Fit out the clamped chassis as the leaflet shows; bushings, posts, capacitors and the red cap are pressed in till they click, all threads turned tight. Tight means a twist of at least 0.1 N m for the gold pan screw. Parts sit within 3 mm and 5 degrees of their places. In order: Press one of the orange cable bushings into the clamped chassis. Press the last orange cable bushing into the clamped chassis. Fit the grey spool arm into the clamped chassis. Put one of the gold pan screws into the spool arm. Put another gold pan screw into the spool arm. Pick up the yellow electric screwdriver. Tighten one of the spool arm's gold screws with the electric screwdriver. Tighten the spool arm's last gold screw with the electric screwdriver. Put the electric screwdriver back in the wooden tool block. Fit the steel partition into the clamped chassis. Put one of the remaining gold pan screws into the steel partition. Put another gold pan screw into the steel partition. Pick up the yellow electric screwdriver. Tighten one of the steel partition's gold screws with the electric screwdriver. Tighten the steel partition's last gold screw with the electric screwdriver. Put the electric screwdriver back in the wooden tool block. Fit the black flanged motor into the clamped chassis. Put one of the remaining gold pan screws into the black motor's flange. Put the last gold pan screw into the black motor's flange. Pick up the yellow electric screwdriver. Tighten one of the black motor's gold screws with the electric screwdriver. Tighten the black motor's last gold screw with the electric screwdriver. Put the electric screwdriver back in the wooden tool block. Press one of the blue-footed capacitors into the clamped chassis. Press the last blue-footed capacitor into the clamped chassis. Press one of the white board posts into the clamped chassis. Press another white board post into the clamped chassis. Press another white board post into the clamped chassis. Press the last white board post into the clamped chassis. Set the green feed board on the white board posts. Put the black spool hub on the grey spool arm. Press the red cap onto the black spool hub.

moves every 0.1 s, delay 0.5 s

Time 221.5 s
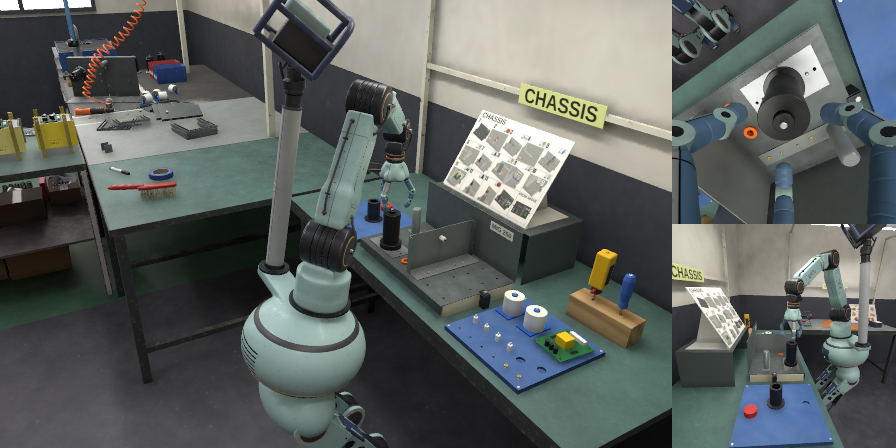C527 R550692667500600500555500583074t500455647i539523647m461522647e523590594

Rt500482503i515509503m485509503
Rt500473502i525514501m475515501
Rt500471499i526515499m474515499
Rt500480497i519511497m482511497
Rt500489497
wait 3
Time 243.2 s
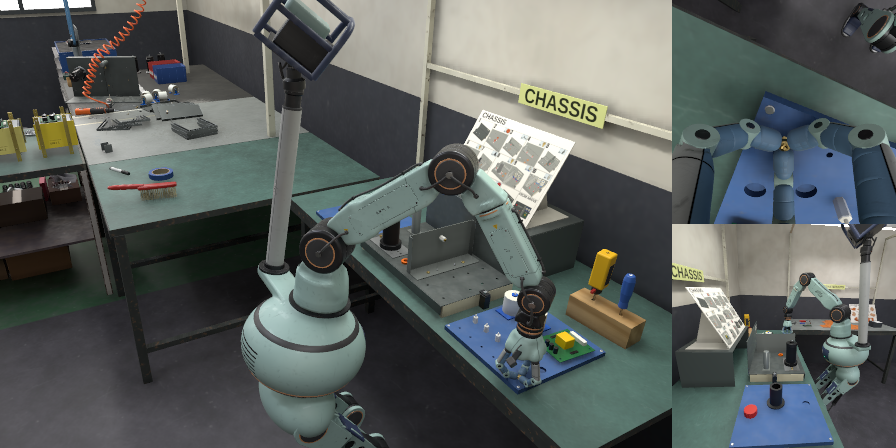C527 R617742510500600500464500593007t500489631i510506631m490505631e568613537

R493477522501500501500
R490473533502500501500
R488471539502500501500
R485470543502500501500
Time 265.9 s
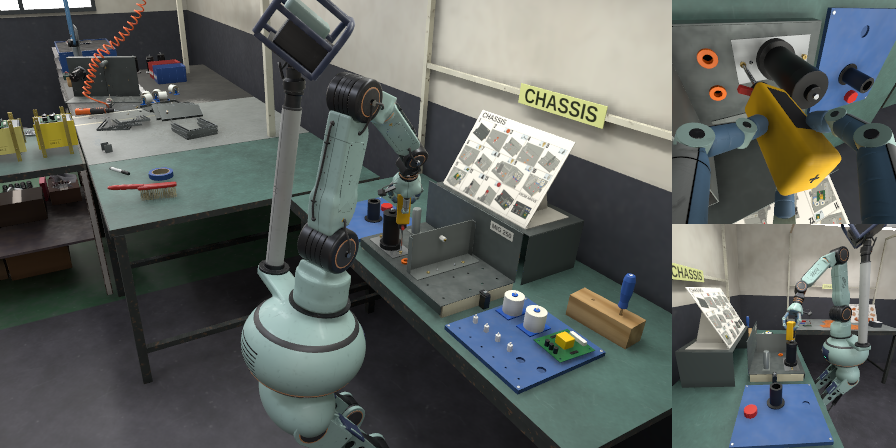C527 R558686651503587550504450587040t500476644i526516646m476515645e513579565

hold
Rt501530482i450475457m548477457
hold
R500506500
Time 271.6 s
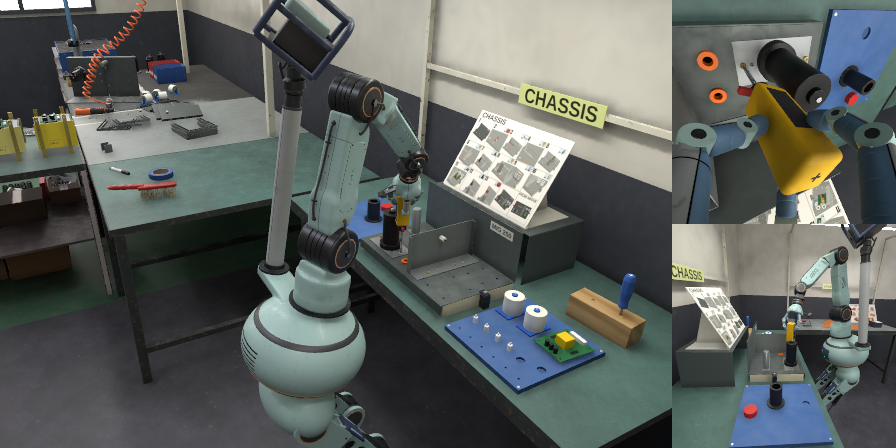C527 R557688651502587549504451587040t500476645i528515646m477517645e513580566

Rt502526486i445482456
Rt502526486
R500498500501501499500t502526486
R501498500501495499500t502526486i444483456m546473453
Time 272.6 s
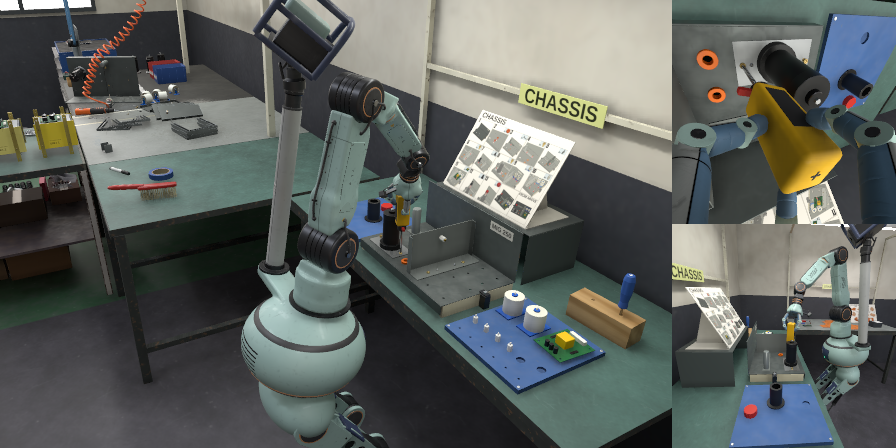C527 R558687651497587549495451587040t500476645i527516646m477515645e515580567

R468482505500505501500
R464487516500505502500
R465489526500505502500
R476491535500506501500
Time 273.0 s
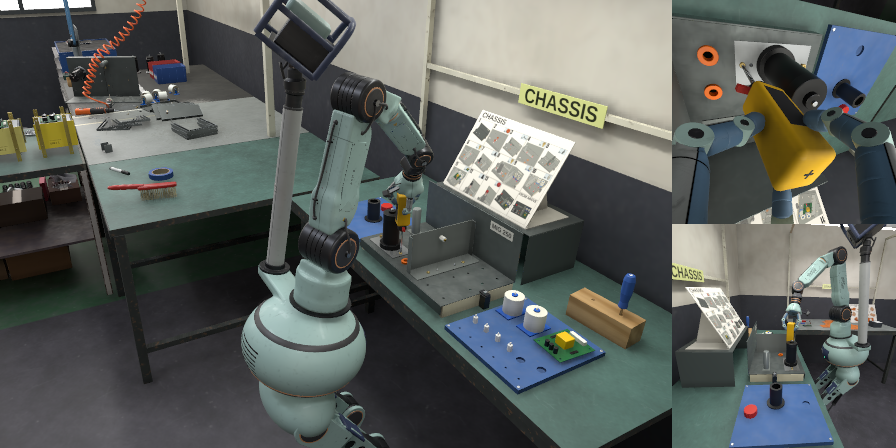C527 R556680651496587549493451587039t500474645i525514646m475511645e511579564

R488495541500506501500
R502501543500505502500
R511507540501504501500
R512514527501503501500
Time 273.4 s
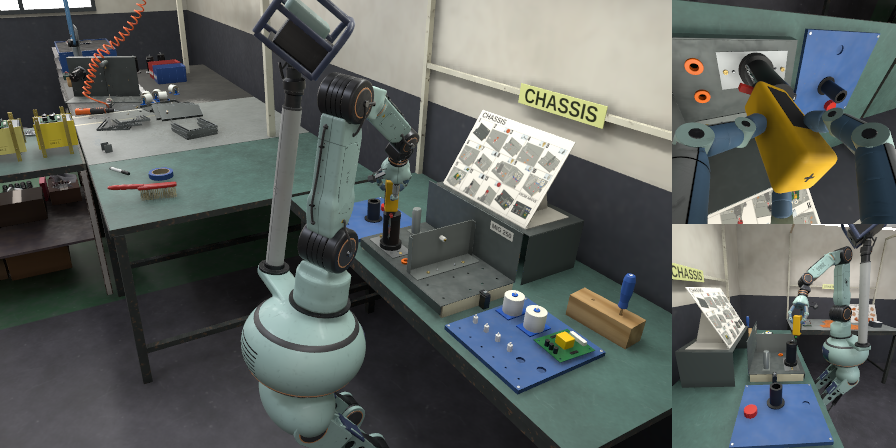C527 R542673657499587549501451587039t500474645i525514646m475511645e508578558

R508518514
R504517505t500537476m547477459
R502513501
R501507499
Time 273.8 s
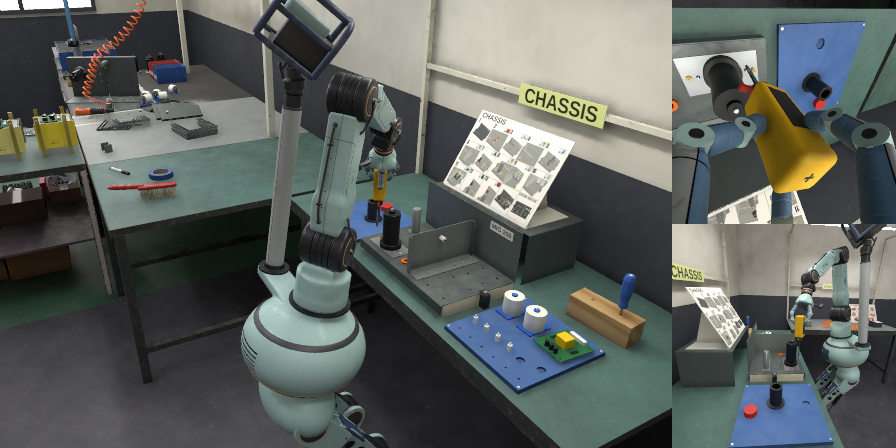C527 R540673673501587549507451587039t500474645i525514646m475511645e514580571

hold
hold
hold
R499501500499500499500
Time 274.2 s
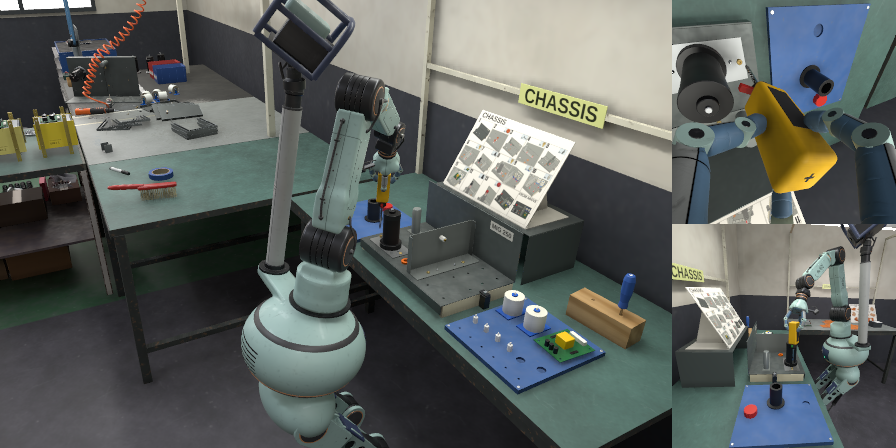C527 R543680679501587549509451587039t500474645i525514646m475511645e517582578

R498503501498500497500
R497504501498500497500
R497504500498500498500
R499504499
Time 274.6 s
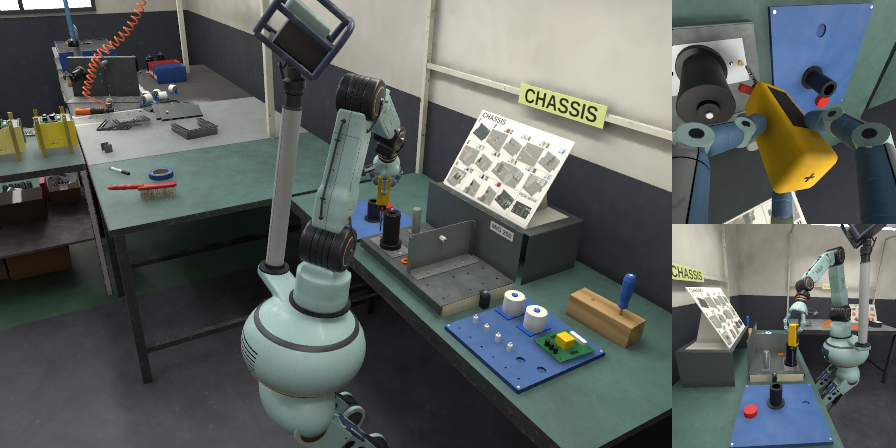C527 R544682679501587549509451587039t500474645i525514646m475511645e517583578

R500504500
R500505500m547477458
R500506500
R500506499
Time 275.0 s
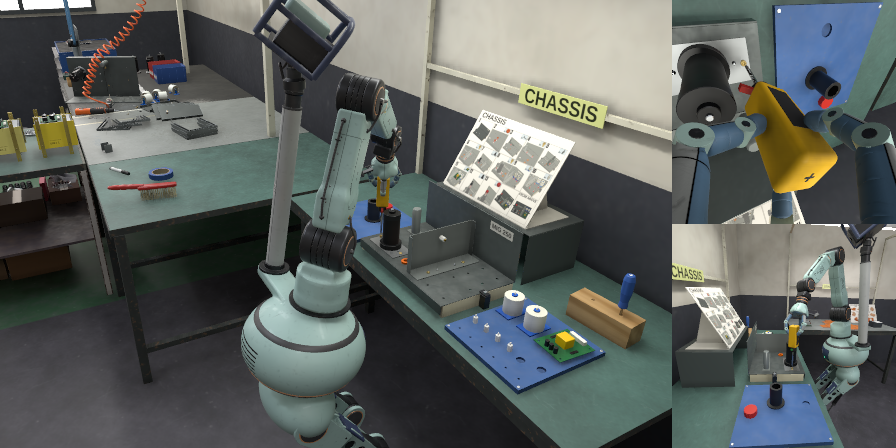C527 R543684680505588547508453588039t500474645i525514646m475511645e517583580

R500507499499500500500
hold
Rt500535478i453473458
hold
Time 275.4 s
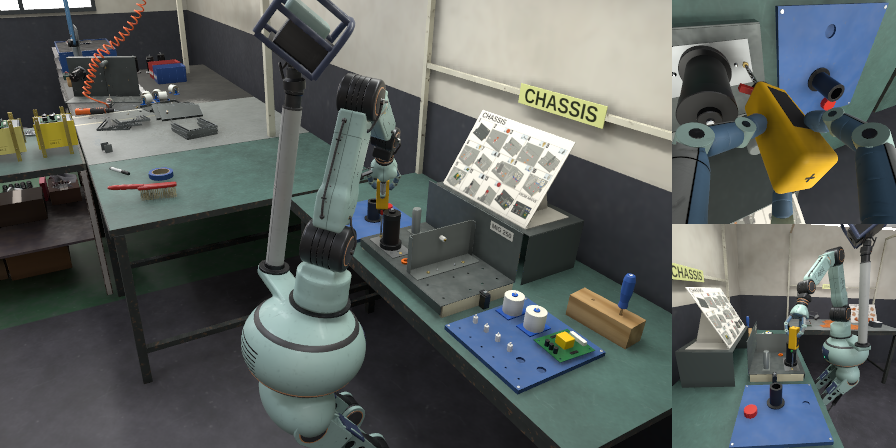C527 R543685680505588547508453588039t500475645i526515646m475512645e517583581

R500506500
hold
hold
hold
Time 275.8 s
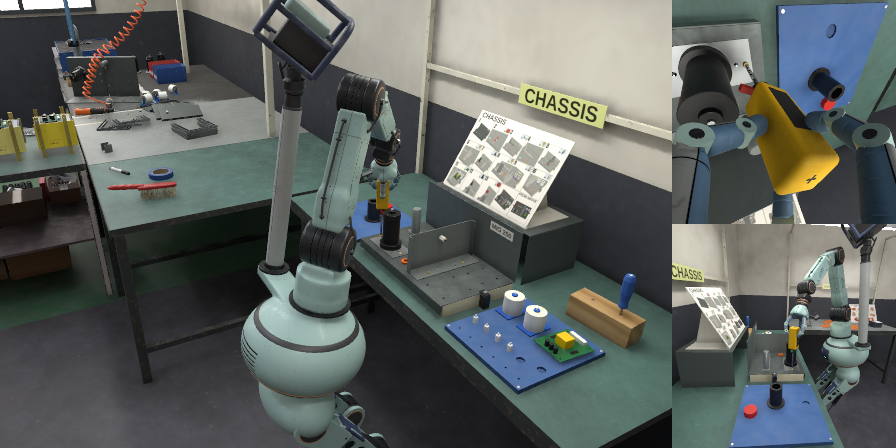C527 R543686679505588547507453588039t500476644i525515646m475513645e517583581

R500506500
hold
R500506500i453473457m548477457
hold
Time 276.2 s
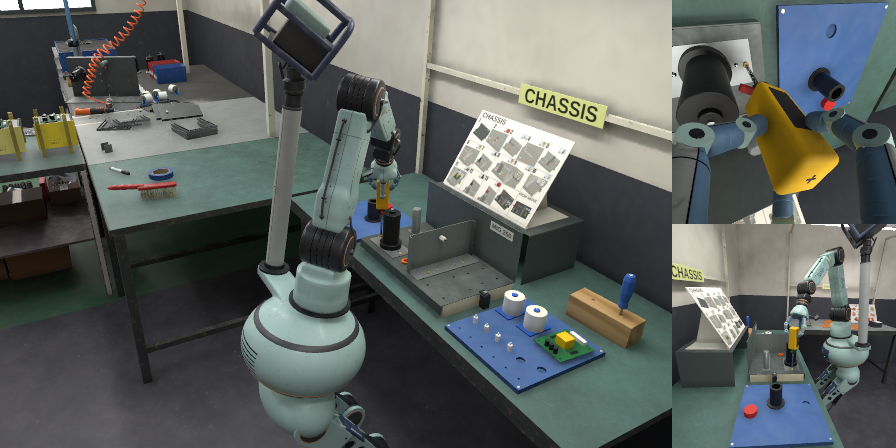C527 R543686679505588547507453588039t500476644i525515646m475513645e517583581

R499506500
hold
R500506500
hold
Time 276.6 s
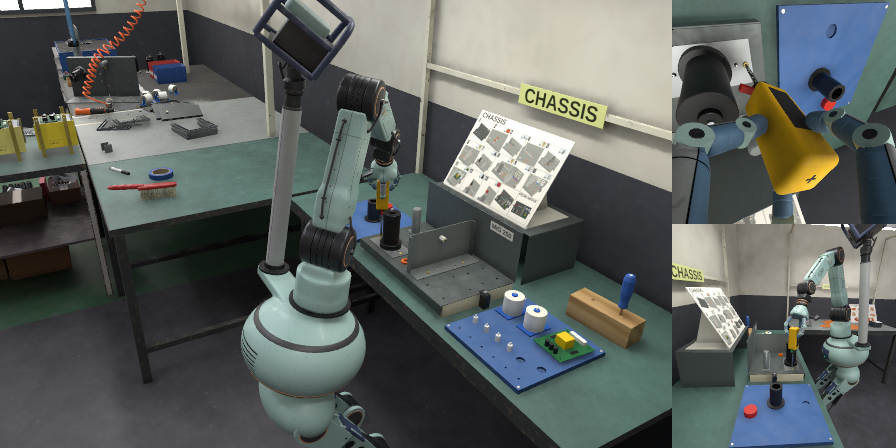C527 R543686680505588547507453588039t500476644i525515646m475513645e517583581

R500506500
hold
hold
R500506500
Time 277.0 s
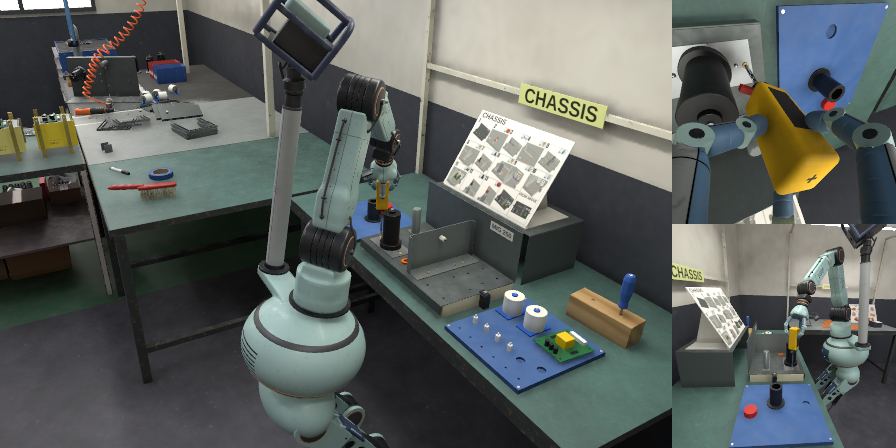C527 R543686680505588547507453588039t500476644i526515646m475513645e517583581

hold
hold
hold
R500502499
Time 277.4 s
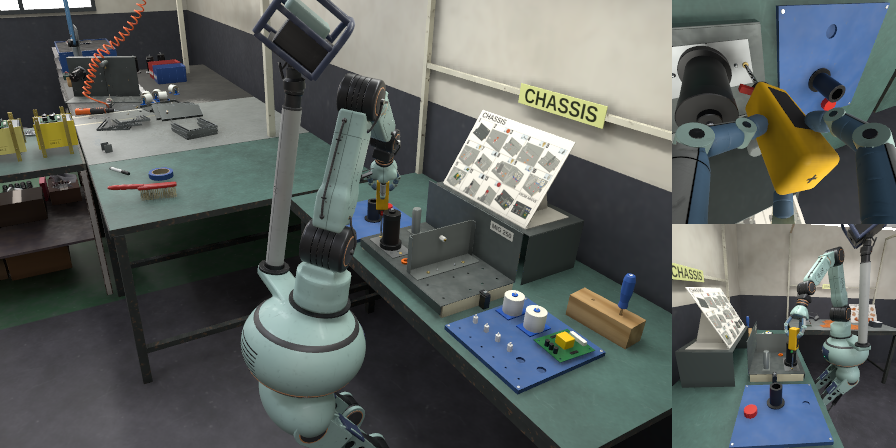C527 R543686680505588547507453588039t500476644i526515646m475513645e517583581

R500499499t500534479i452474457
R500498500
hold
hold
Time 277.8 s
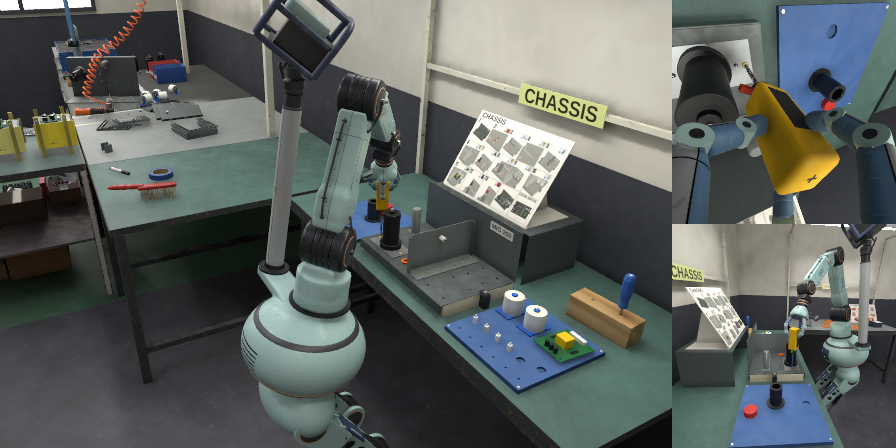C527 R543687680505588547507453588039t500476644i526515646m475513645e517584581

hold
R500503500
R500506500
R500506499
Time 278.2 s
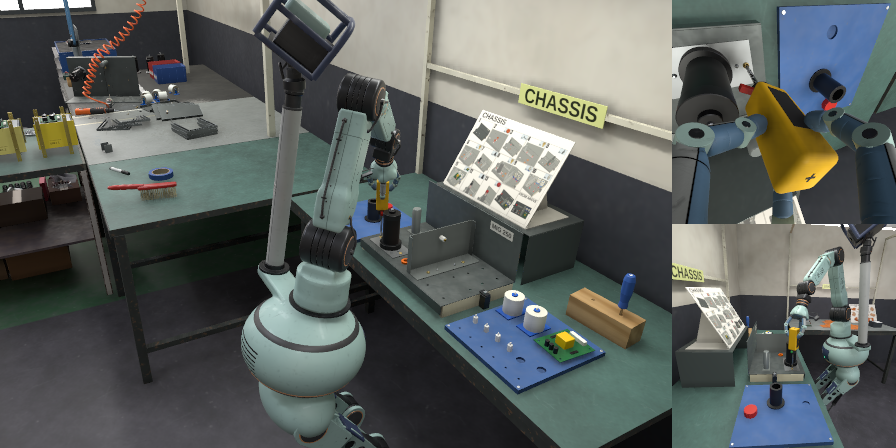C527 R543686680505589546508454588039t500475645i526514646m475512645e517583581

R500506499
hold
hold
R500506500
hold
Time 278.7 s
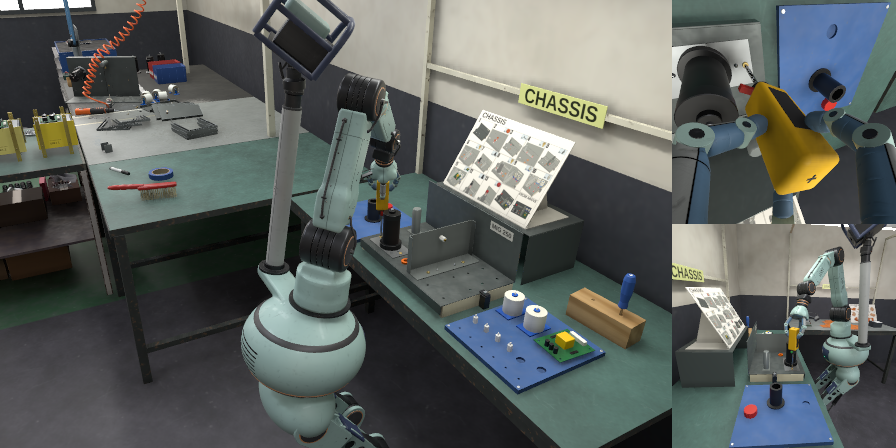C527 R543687680505588547507453588039t500476644i525515646m475513645e517584581

hold
R499506500
hold
R500506499
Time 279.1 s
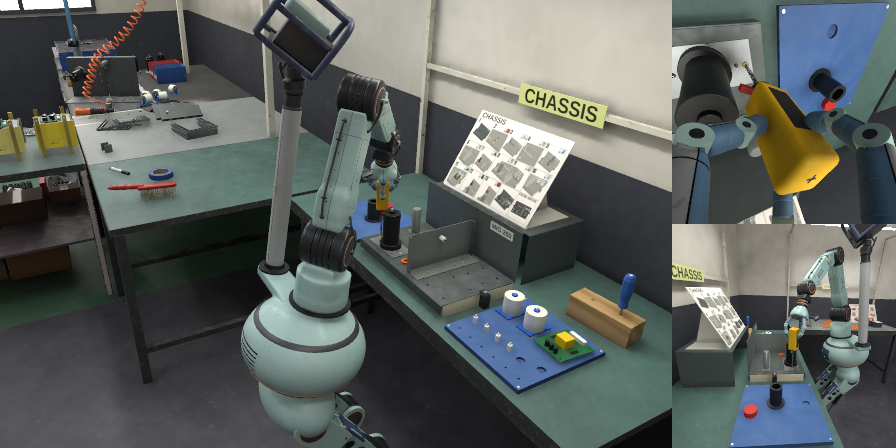C527 R543687680505588547507453588039t500476644i525515646m475513645e517584582

R500505499
R500503500
hold
hold
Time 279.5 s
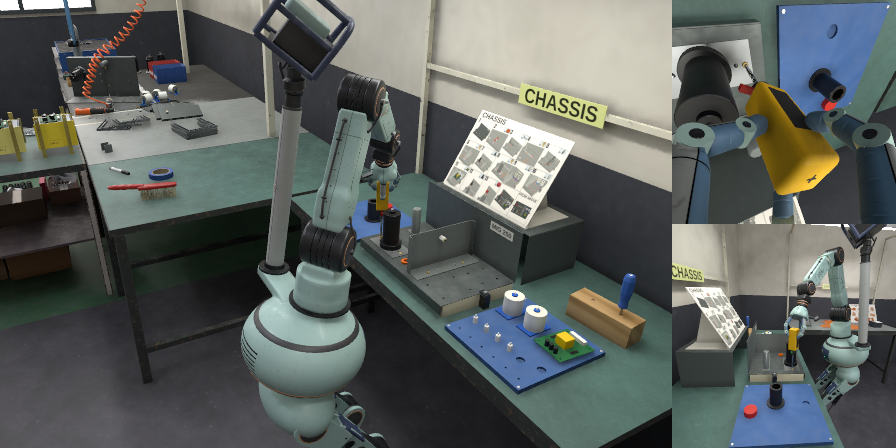C527 R543687680505588547507453588039t500476644i525515646m475513645e517584582

Rt500534480i452474456m548477456
hold
hold
hold
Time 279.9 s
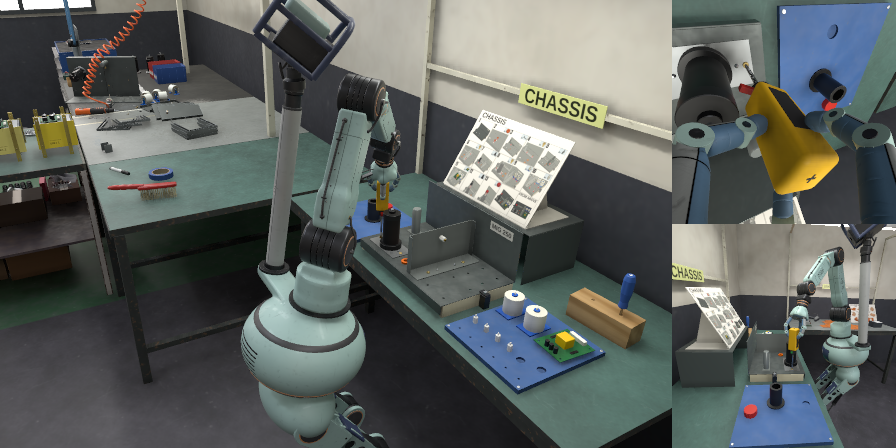C527 R543687680505588547507453588039t500475645i525515646m475513645e517584582

hold
hold
hold
R500503499
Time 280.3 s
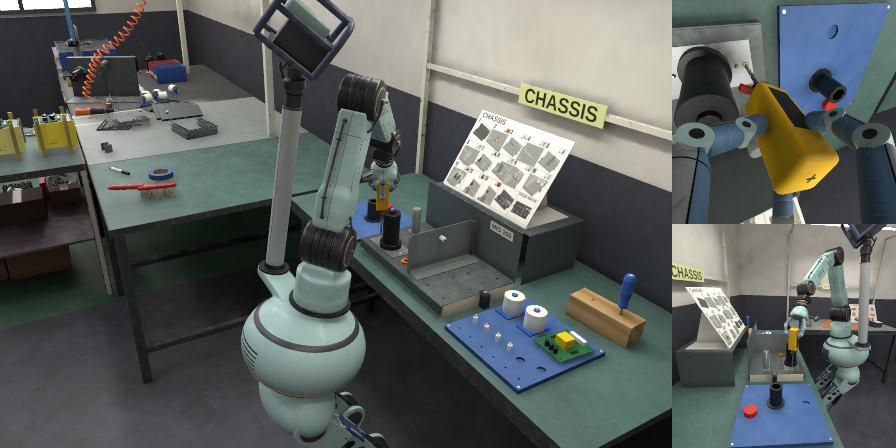C527 R543687680505588546507453588039t500475645i525515646m475513645e517584582

hold
hold
R500501500i449477456
R500499499
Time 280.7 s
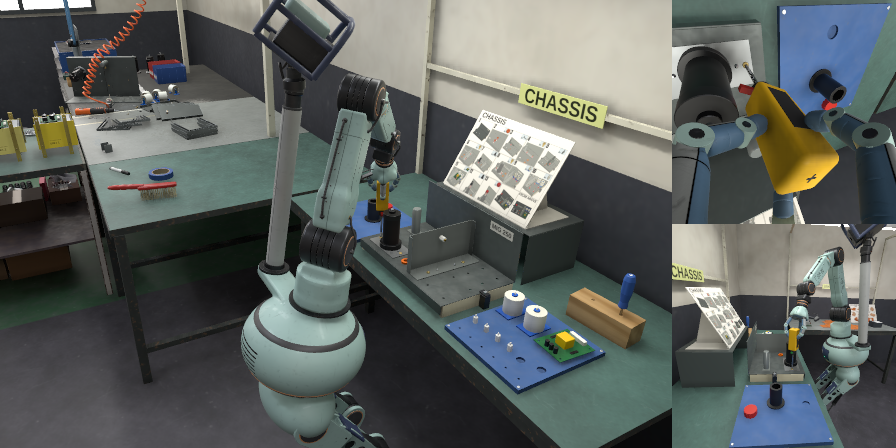C527 R543687680505588546507453588039t500475645i526514646m476513645e517584582

R500499499t500533481i448479457m545473455
hold
hold
R501499499500494499500
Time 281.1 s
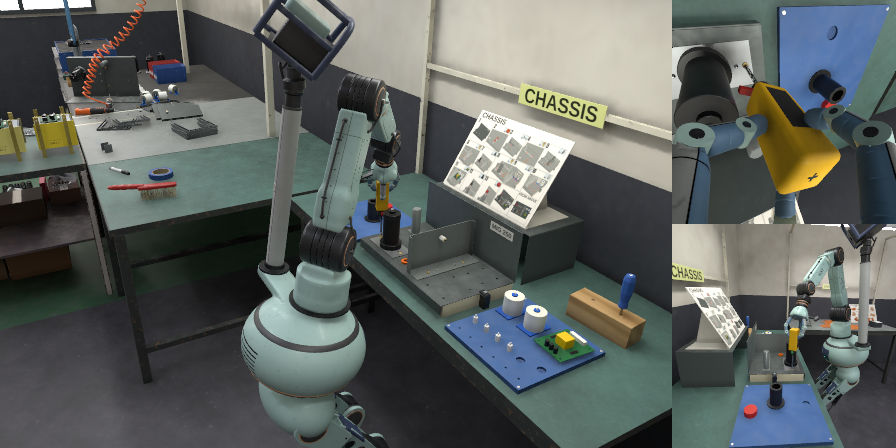C527 R542687680504589546507454588039t500476645i528512645m478516645e517584582

R502497499500487499500i447479455m545473455
R502492499500491500500
R501485500
R504475500
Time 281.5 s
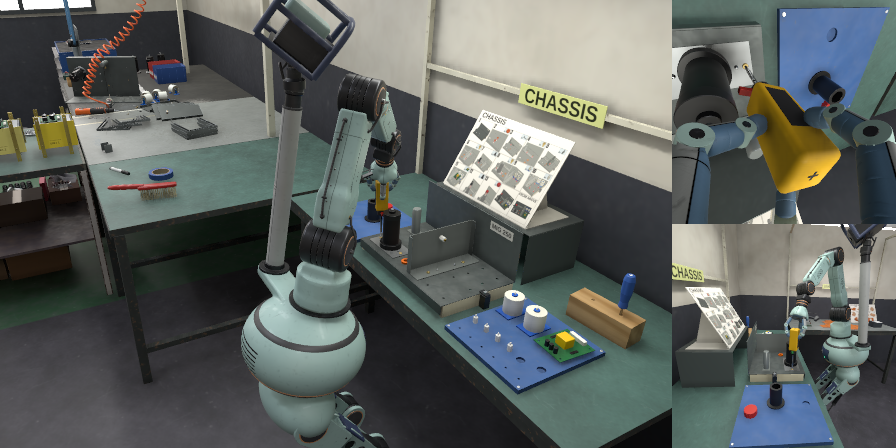C527 R542687680504589546506454588039t500475645i528513646m477514645e517584582

R509465499501502499500t500539474i454474459m547478460
R520468494500504500500m549480459
R532467493500507501500i458471461m551481459
R539468486500509501500
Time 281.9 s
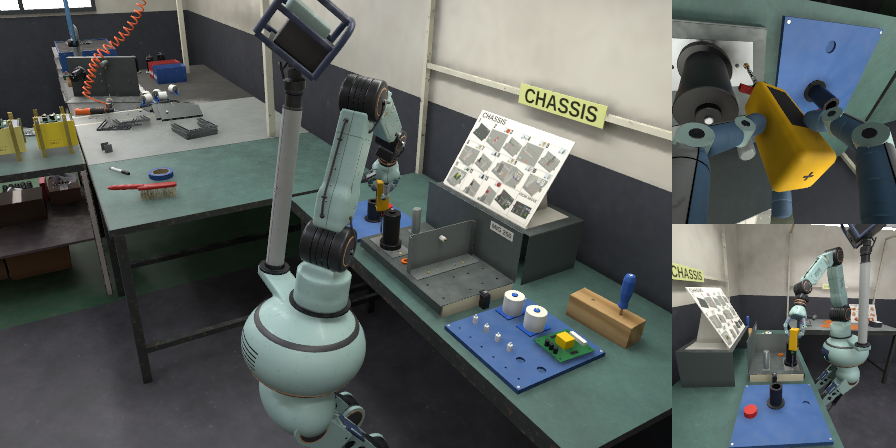C527 R543684680498589546495454589039t500474646i524515645m473509645e518584582

R541470480500509500500
R541472474500509499500
R540476471500510500500
R539480467500510500500
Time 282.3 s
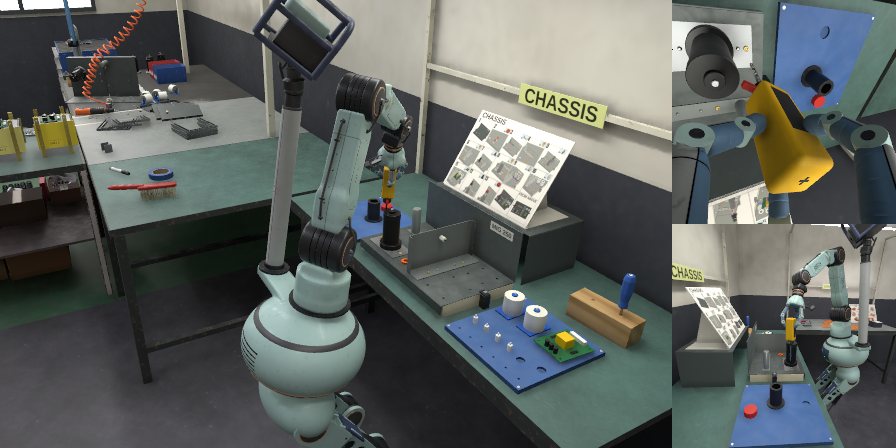C527 R553669677501589546502454589039t500474645i523515645m473509645e517582576

R538483465500510500500i457472460m550480458
R538485463500510500500
R537487462500510500500
R537489462499511500500
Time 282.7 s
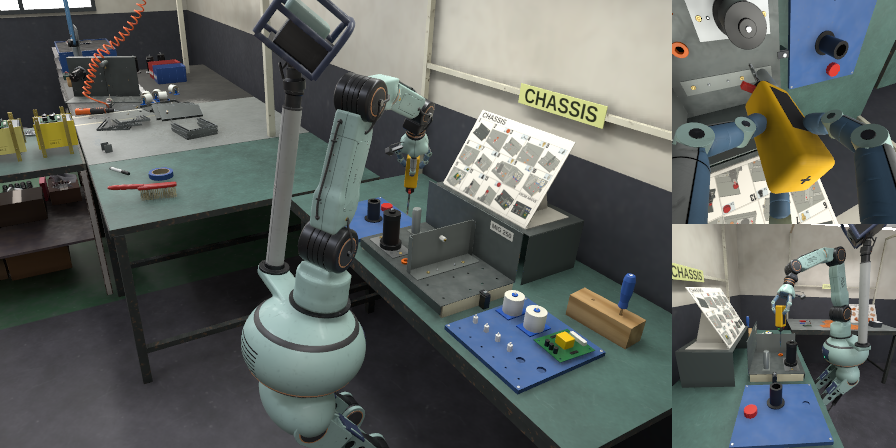C527 R569659667507589546513454588039t500474645i523515645m473509645e516581571

R537492461499511500500
R539495461500510499500i454473459m548478458
R539496461500510499500
R540498461500510500500
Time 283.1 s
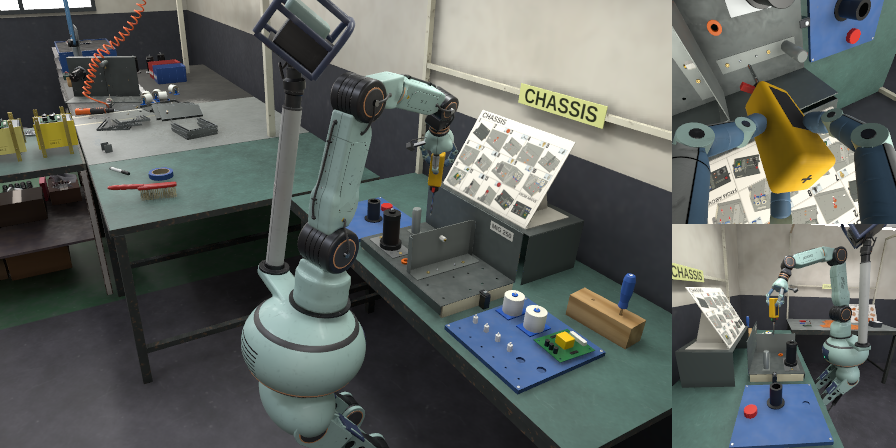C527 R586653651513589545526454585039t500475645i525514645m474511645e514580566

R540499462500510500500
R541501463499510500500
R541502464500510500500
R542504465500510500500
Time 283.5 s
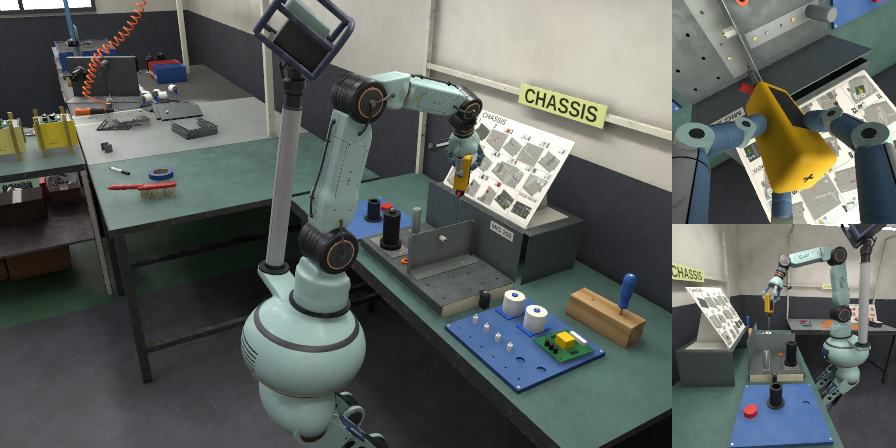C527 R605650632520589542540454579039t500475645i525513645m475511645e516580566

R543505466500509499500
R543506468500509499500
R544508468500510500500t500537476i454474459
R545509469499510500500
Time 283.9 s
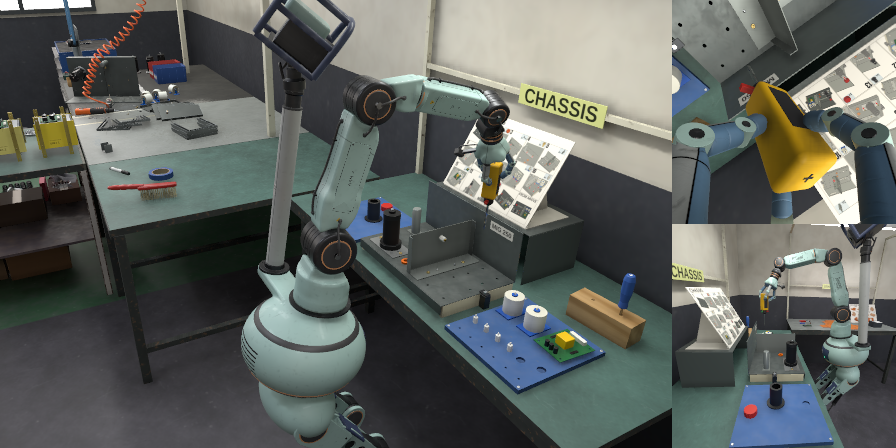C527 R623650616525589539552454572039t500475645i525513645m475511645e523582567

R545510471499509499500
R545511472500509499500
R545512473500509499500
R546514473500508499500
